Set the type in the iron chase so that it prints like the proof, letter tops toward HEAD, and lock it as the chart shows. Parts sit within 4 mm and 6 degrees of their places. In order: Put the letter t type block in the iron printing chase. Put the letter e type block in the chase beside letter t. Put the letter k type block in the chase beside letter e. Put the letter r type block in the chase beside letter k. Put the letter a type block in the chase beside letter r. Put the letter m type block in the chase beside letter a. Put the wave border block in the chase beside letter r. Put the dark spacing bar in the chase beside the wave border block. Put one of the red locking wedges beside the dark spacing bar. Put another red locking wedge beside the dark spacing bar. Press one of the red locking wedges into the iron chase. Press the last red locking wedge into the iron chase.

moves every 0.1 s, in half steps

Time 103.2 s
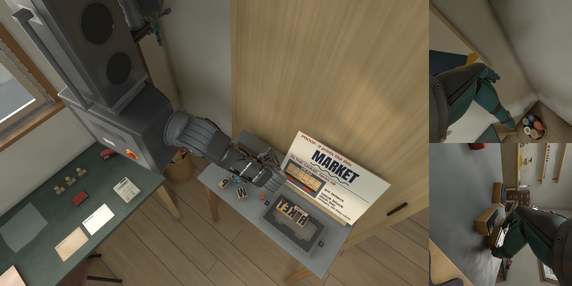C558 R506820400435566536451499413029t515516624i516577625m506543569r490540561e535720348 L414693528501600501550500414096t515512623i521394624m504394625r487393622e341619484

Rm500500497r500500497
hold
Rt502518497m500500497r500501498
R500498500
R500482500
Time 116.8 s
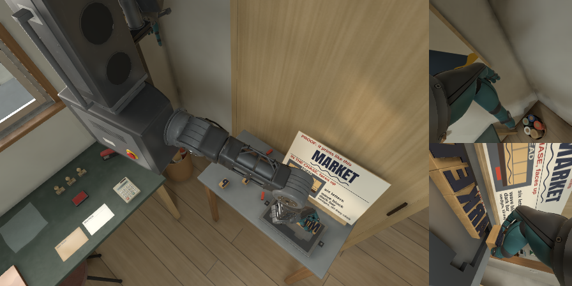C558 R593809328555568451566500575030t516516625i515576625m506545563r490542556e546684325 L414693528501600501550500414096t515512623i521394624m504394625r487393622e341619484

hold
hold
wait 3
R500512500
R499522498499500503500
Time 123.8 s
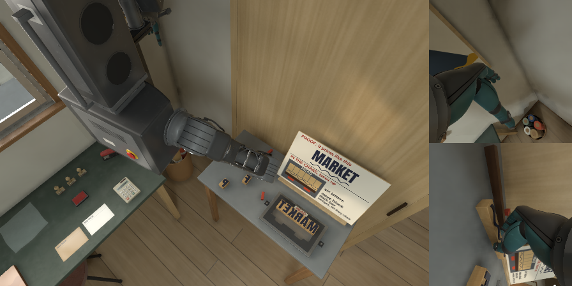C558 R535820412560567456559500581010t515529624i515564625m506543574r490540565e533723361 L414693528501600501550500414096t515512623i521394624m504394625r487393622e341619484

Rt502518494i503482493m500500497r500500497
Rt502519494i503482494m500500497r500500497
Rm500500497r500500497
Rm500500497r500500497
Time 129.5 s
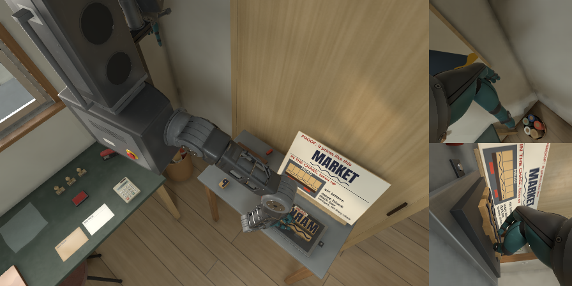C558 R569815332571562466563467570013t515527624i517566625m507545563r489543556e540704327 L414693527501600501550500414096t515512623i521394624m504394625r487393622e341619484

R516500519
R515502517
R510500513
R509500509
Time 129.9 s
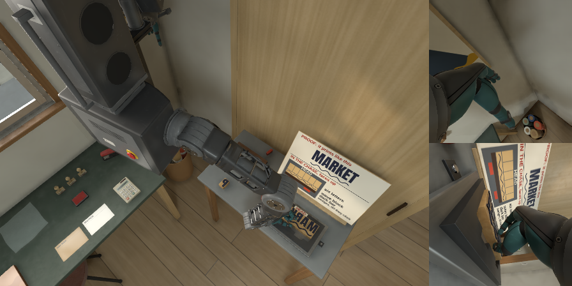C558 R571815335571562466563467570014t516527624i517566625m507545564r489543556e540704328 L414693528501600501550500414096t515512623i521394624m504394625r487393622e341619483

hold
R501500502
R497500497
R495500494t500502500
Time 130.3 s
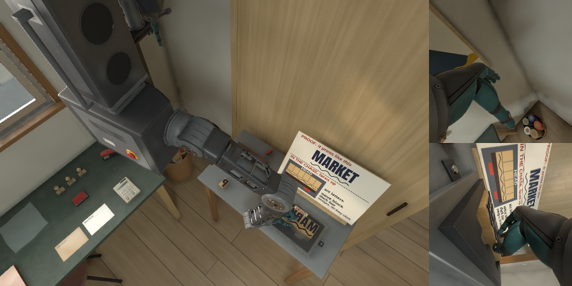C558 R571815335571562466563467570014t516526624i517566625m507545564r489543556e540704328 L414693528501600501550500414096t515512623i521394624m504394625r487393622e341619483

R495500494t500503500
Rt500501500i499500500m500499503r500499503
Rt500499500i499501500m500500506r501499505
Rt499498500i499501500m500500506r501498506
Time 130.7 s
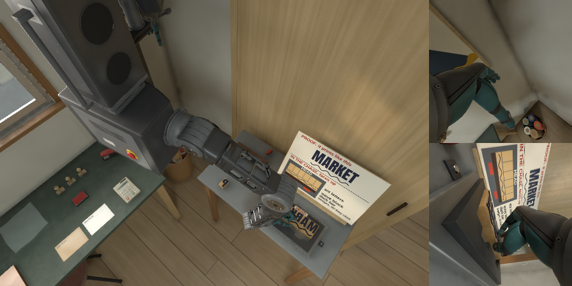C558 R571815334571562466563467570013t516527624i516567625m507544568r490541560e540704328 L414693528501600501550500414096t515512623i521394624m504394625r487393622e341619483

R500496500i499501500m500500506r500499505
R500482500m500499504r500499504
R500466504499500503500t499496500i499504500m500499503r500500503
R494460529491500509500
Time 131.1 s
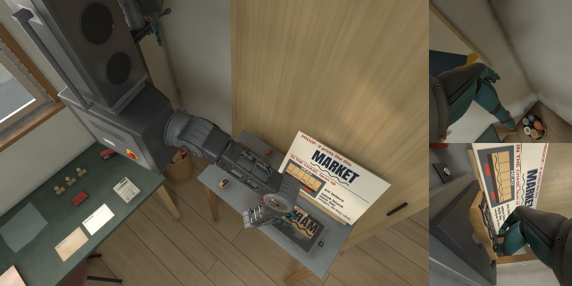C558 R570810335570563465563468571017t515524624i515569626m507543573r490540565e541701327 L414693527501600501550500414096t515512623i521394624m504394625r487393622e341619483

R484464560481500516500t500497500
R471472595476502520500m500501501e522464514
R463478614476502520500
R458486628477500522500
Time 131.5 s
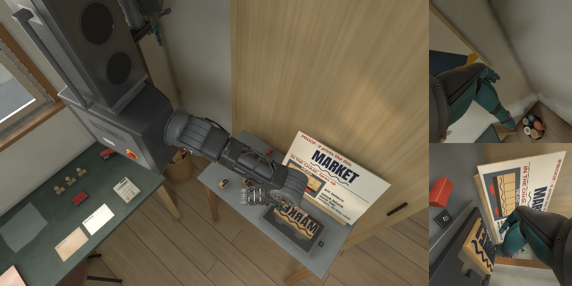C558 R563805354561565455567489574020t515523624i515571626m507544574r490540566e546693329 L414693528501600501550500414096t515512623i521394624m504394625r487393622e341618484

R457492626479500521500
R458494628486500513500
R456498628
R455500627499500503500e495556564
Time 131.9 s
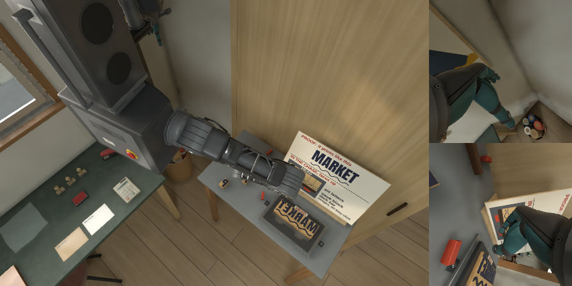C558 R554804380556566449567501574020t515523624i515571626m507544574r490540566e546700337 L414693527501600501550500414096t515512623i521394624m504394625r487393622e341618484

R456500624501502502500e491556570
R459502625e486556575
R456506624501500502500e479556578
R458508628503500501500e472554583
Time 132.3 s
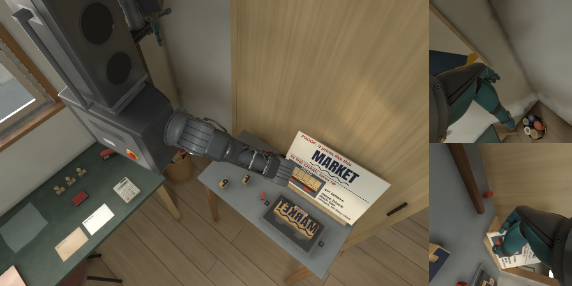C558 R545805406555566449567501574020t515523624i515571626m507544574r490540566e543711352 L414693528501600501550500414096t515512623i521394624m504394625r487393622e341619484

R460512622503500501500e467550586
R466516608
R474518587501500502500
R487520557
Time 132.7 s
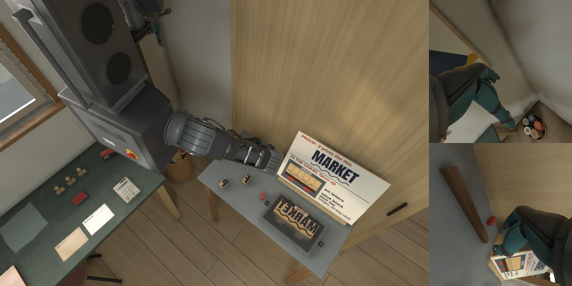C558 R538808426554567449568501574020t515523624i515571626m507544574r490540566e536720368 L414693528501600501550500414096t515512623i521394624m504394625r487393622e341619484

R496522535
R502516514
R500506504
hold
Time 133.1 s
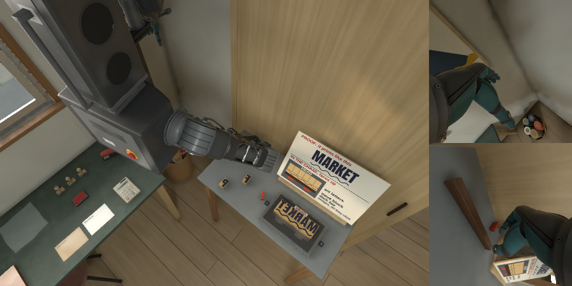C558 R538811429554567450568501574020t515523624i515571626m507544574r490540566e533723372 L414693528501600501550500414096t515512623i521394624m504394625r487393622e341619484

hold
hold
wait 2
R509518491
R518536483
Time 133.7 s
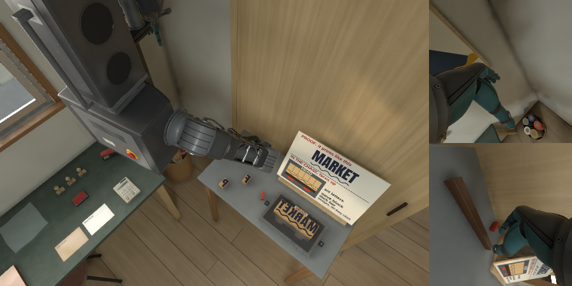C558 R538812429554568450567501574020t515523624i515571626m507544574r490540566e533723371 L414693528501600501550500414096t515512623i521394624m504394625r487393622e341619484

R523544478502500499500
R520538482t500505500i500494500
R516530486t500510500
R511520490i500494500
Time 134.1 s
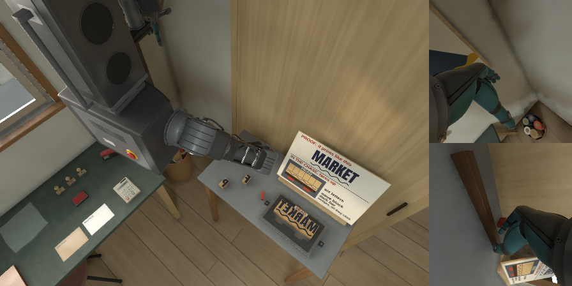C558 R543820425554568450568500574013t515527624i515567626m507544574r490540566e531724370 L414693527501600501550500414096t515512623i521394624m504394625r487393622e341619484

R506510495t500503500i501494500
Ri500497500
Rt500506498i501491497m499500499
Rt500503500i501494500m499500500
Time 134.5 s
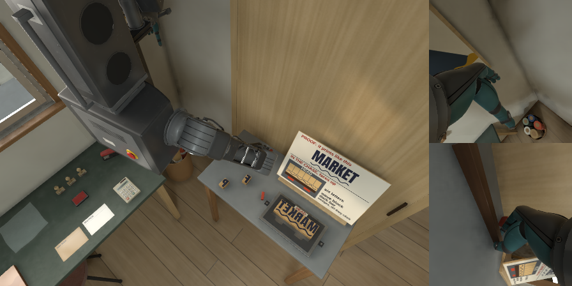C558 R543821424554568450567500574006t515531624i515561625m506544574r490540566e531725370 L414693528501600501550500414096t515512623i521394624m504394625r487393622e341619484

Rt500499500i500499500
Rt501510497i502489496m500500499r500500499
Rt503522492i504479491m500500497r500500497
Rt503530488i505473487
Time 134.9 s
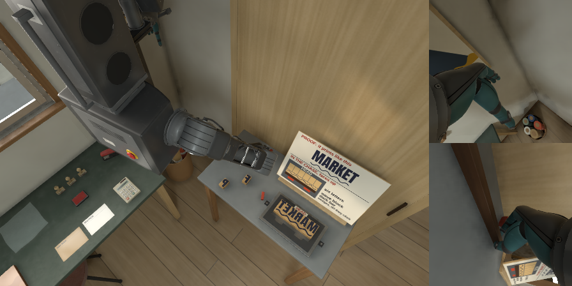C558 R543821424554568450567500574004t515532624i517559625m506544573r490541564e531725370 L414693528501600501550500414096t515512623i521394624m504394625r487393622e341619484

Rt503528488m500500497r500500497
Rt503528488i503473487m500500497r500500497
Rt504528488m500500497
Rm500500497r500500497
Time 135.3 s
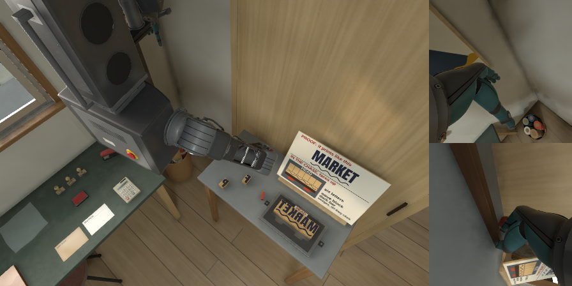C558 R543821424554568450567500574003t514534623i516559625m506544569r490541560e531725370 L414693528501600501550500414096t515512623i521394624m504394625r487393622e341619484

R500496500
R500476500t505528488m500500497r500501497e516486497
R503456497e527474487
R511446475503500501500m500500497r500501498
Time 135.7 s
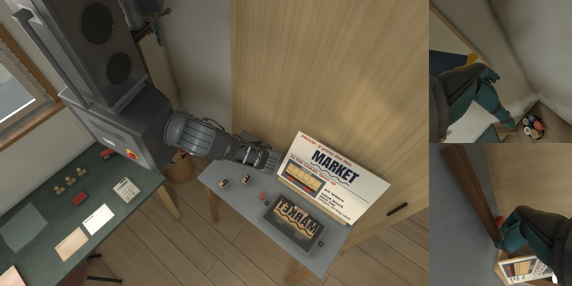C558 R544815424554568451567500574003t515534624i516559625m506544565r490542557e534722369 L414693528501600501550500414096t515512623i521394624m504394625r487393622e341619483

R518450448
R529458414m500501498r500501499
R536464393502500499500
R542474377503500501500
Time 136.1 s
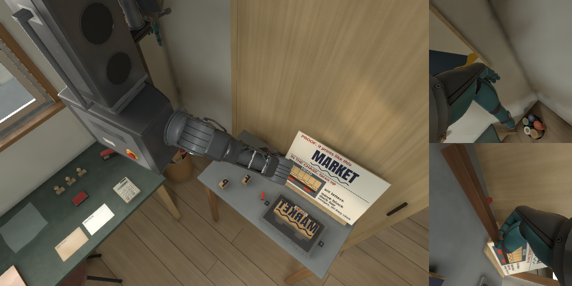C558 R550807406554569452567499574004t515534624i516559625m506545563r490543556e542713355 L414693528501600501550500413096t515512623i521394624m504394625r487393622e341619484

R543480374
R541486375503500501500e521432426
R541488375
R543490374503500501500
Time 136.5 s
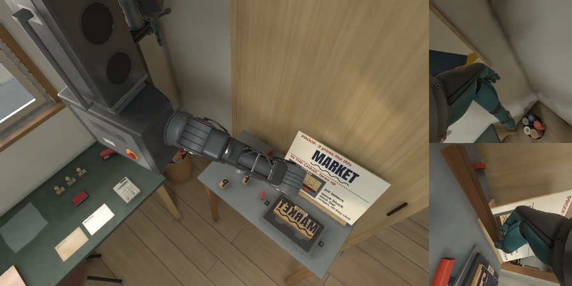C558 R559804380554570453567498574004t515534624i516559625m506545563r490543556e547699338 L414693528501600501550500413096t515512623i521394624m504394625r487393622e341619484

R542494372
R540496373503500501500
R541498375
R541500375503500501500
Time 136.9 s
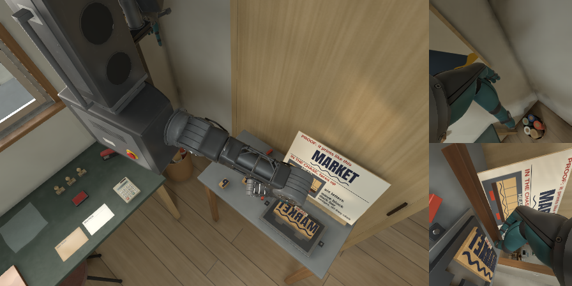C558 R568803354553571454567497574004t515534624i516559625m506545563r490543556e547686327 L414693528501600501550500414096t515512623i521394624m504394625r487393622e341619484

R541504375503500501500t506528488r500501500
R543506374504500500500
R540510378
R536514393503500501500
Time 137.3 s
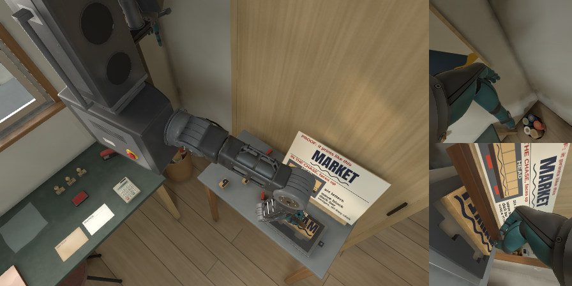C558 R577805329553572456567496574004t516534624i516559625m506545563r490543556e546680322 L414693527501600501550500414096t515512623i521394624m504394625r487393622e341619484

R527518415
R520522442
R511522466
R506516484
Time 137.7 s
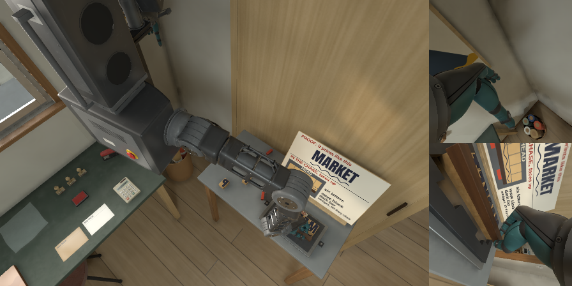C558 R581809318553573456567495574004t516534624i516559625m506545563r490543556e545683322 L414693528501600501550500414096t515512623i521394624m504394625r487393622e341619484

hold
hold
hold
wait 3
R498510501497498503500
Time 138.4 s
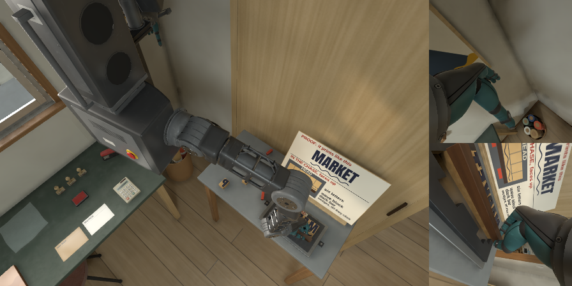C558 R581809318553573456567496574004t516534624i516559625m506545563r490543556e545684322 L414693528501600501550500414096t515512623i521394624m504394625r487393622e341619484

R499520503494496505500
R499520503493498503500
R502514504
R505506506
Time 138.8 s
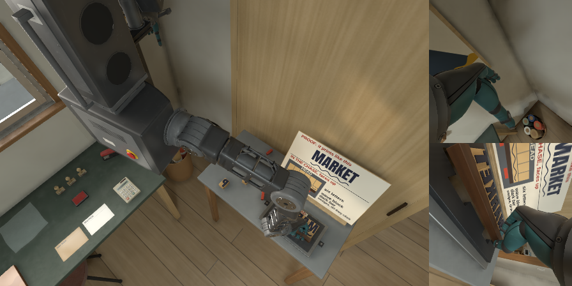C558 R581813318552572454566500575004t516534624i516559625m506545563r490544556e545687323 L414693528501600501550500414096t515512623i521394624m504394625r487393622e341619484

R507502510500502500500
R505500506498502496500
R502502504496502495500
R496502502495500494500
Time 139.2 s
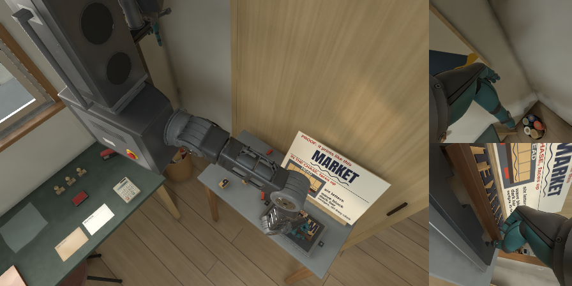C558 R581813319553570452567500574004t516533624i516559625m506545563r490544556e545688323 L414693528501600501550500414096t515512623i521394624m504394625r487393622e341619484

R497502503495498494500
R495502503
R495500504t503522491i503479491
Rt501508498i501493498
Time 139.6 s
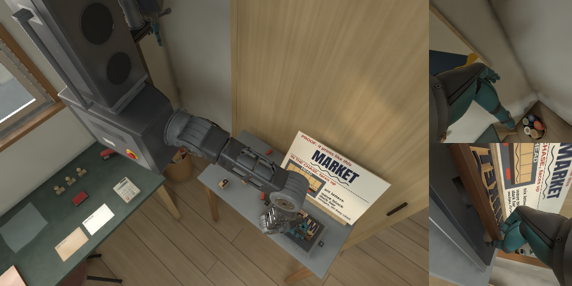C558 R581813320555568451566500575004t516533624i516559625m506545563r490544556e545689324 L414693527501600501550500414096t515512623i521394624m504394625r487393622e341619484

Rt500499500i500501500
Rt501497500i501503500
Rt501495500i500504500
Rt500494500i500506500m500498503r500498504
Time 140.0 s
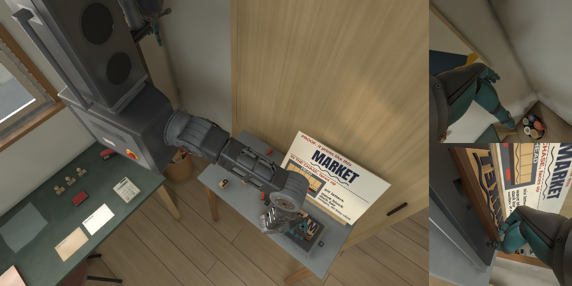C558 R581813320555568451567500575009t516530624i516562625m506545563r490544556e545689324 L414693528501600501550500414096t515512623i521394624m504394625r487393622e341619484

Rt499496500i499507500m500499503r500497506
Ri499503500m500499507r500497507
Rm500500504r500499505
R501500497505500496500r500500504
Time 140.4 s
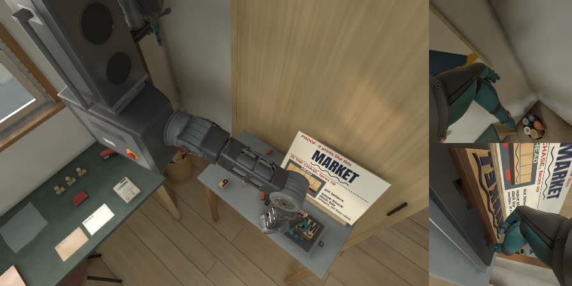C558 R581813320555568451567500575015t515526624i515568625m506543569r490540563e545689324 L414693528501600501550500414096t515512623i521394624m504394625r487393622e341619484

R504498494511500490500m500500502
R511500482522500481500e493530508
R522500472529500473500m500500502
R533502467528498474500m500500502
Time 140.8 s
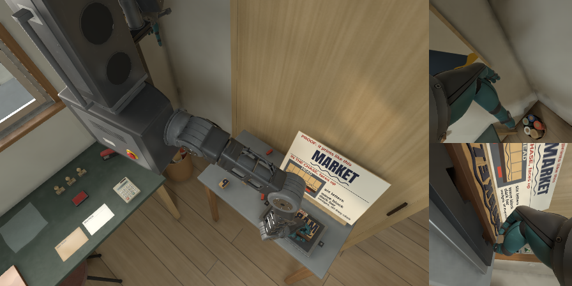C558 R584813317563567461566481573015t515526624i515568625m506543571r490540566e543695325 L414693527501600501550500414096t515512623i521394624m504394625r487393622e341619484

R538504463518498483500m500500502
R530502479509500491500m500500502
R514502502m500500502
R501502513
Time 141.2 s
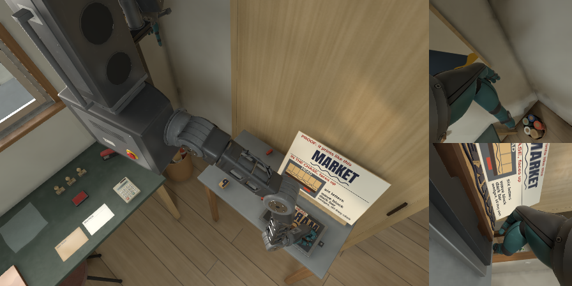C558 R590814314569565467563469571015t515526624i515568625m506543573r490540566e540700325 L414693528501600501550500414096t515512623i521394624m504394625r487393622e341619484

R497502512
R497502508
R500504504
R500506496
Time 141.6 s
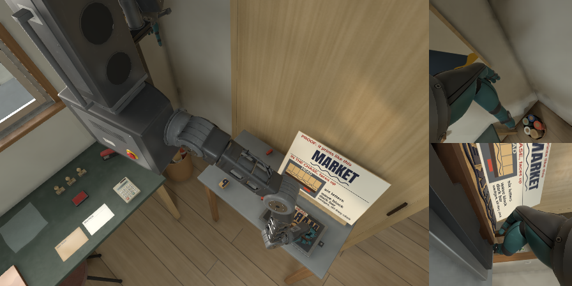C558 R589814315568565467563470571015t514526624i515568625m506543574r490540566e541701326 L414693527501600501550500414096t515512623i521394624m504394625r487393622e341619484

R502502490t501501501
R502500490
hold
hold
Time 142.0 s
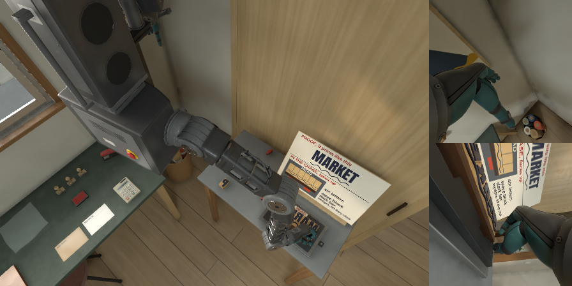C558 R590814314568565467563470571014t515527625i515568625m506543574r490540566e540701325 L414693528501600501550500414096t515512623i521394624m504394625r487393622e341619484

hold
R500482500
R498464505500498500500t500498499i500501500
R490458527492490506500
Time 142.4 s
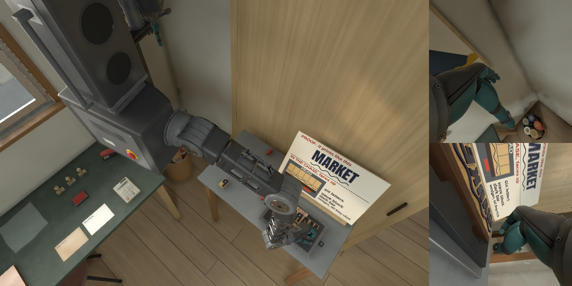C558 R589810314569565467563470572015t515526624i515568625m506543574r490540566e542697324 L414693527501600501550500414096t515512623i521394624m504394625r487393622e341619484

R477466555482480513500
R462474584476470515500t500499500
R450480602475462514500
R445486614475458514500
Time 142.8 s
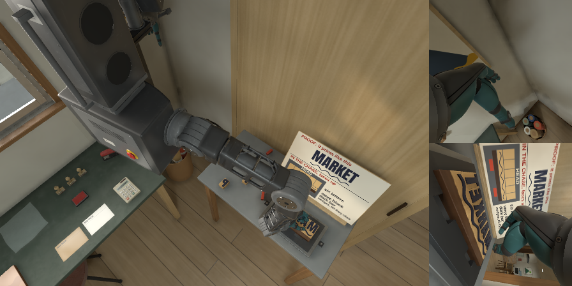C558 R580805332569566471547489588017t515524624i515569625m506543574r490540566e545685323 L414693528501600501550500414096t515512623i521394624m504394625r487393622e341619484

R448490617475456512500
R450492616483456506500
R450496616493456503500
R452498615499456503500
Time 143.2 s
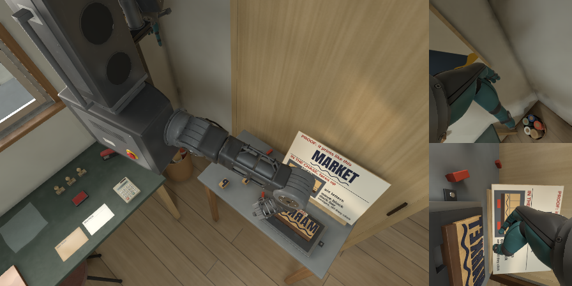C558 R570803356573567486518501598017t515524624i515569625m506543574r490540566e546681323 L414693528501600501550500414096t515512623i521394624m504394625r487393622e341619484

R455498616501456502500
R457500617502458499500
R456502615500458500500
R460502618501458502500e506518523
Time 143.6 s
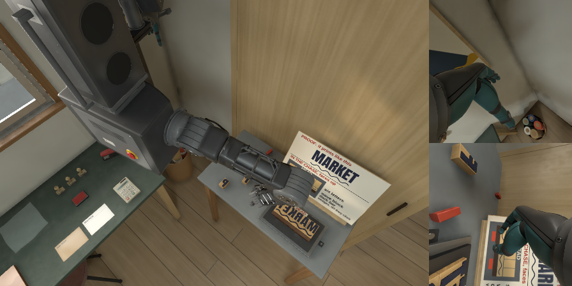C558 R561803381574567509488500599017t515524624i515569625m506543574r490540566e547684325 L414693528501600501550500414096t515512623i521394624m504394625r487393622e341619484

R463502616501458502500
R469504618501458502500
R468508616501458502500
R471510619501458502500
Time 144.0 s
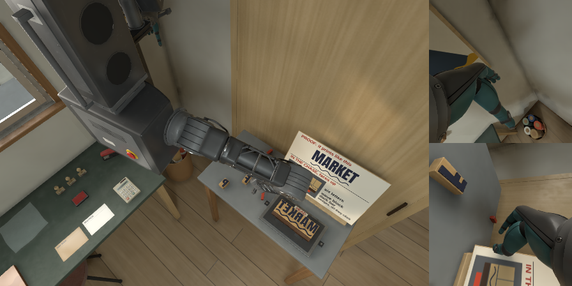C558 R553804406567567531459499591017t515524624i515569625m506543574r490540566e548689331 L414693527501600501550500414096t515512623i521394624m504394625r487393622e341619484

R475512617500460500500
R484514602500466500500
R489516585498472501500
R496518559499480503500
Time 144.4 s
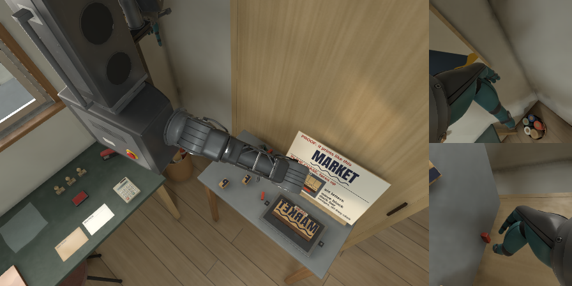C558 R549808427559568545439500579017t515524624i515569625m506543574r490540566e548696339 L414693528501600501550500414096t515512623i521394624m504394625r487393622e341618484

R501516539501488502500e503518534
R501512517
R502502508
hold
